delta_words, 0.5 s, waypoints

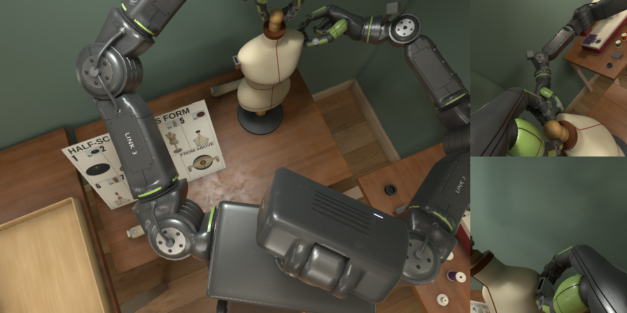R 167 699 494, -87 35 -35, -38 0 92, 19, tips 15 28 125, 24 63 125, 7 63 125, -10 43 56, -22 42 51. L 78 570 458, 0 100 0, -100 0 -9, 24, tips 17 -27 124, 23 -67 125, 6 -65 125, -10 -41 57, -22 -42 51. Base. Camera 1109, -1 97 26, 100 1 0

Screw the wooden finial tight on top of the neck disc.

R near 1 tipaway 0 close 15t502514496i499495499m499493497r500500500l501499501 L near 2 cw 6 open 12t499507500i500494500m500492500r500501502l500501502
